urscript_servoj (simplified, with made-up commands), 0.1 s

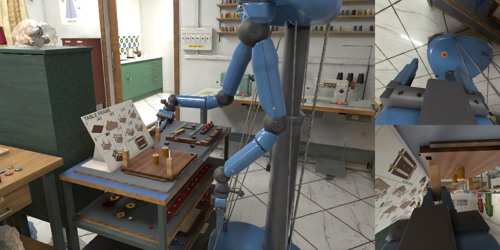R joints 14 11 77 55 -87 81, 545 -141 919, 24 78 -58, -97 19 -14, 23. L joints 1 -23 69 0 -46 -1, 176 216 623, 0 0 -100, 0 -100 0, 94. Torso joints 777. Base. Camera 154 1357 1436, 14 -94 -30, -99 -15 0
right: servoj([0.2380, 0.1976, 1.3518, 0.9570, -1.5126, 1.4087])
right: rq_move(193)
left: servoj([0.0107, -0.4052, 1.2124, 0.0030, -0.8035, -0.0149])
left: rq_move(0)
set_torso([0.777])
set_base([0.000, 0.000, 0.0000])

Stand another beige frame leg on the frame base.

right: servoj([0.2270, 0.2855, 1.1738, 1.0358, -1.4857, 1.4555])
right: rq_move(255)
set_base([0.000, 0.000, 0.0001])
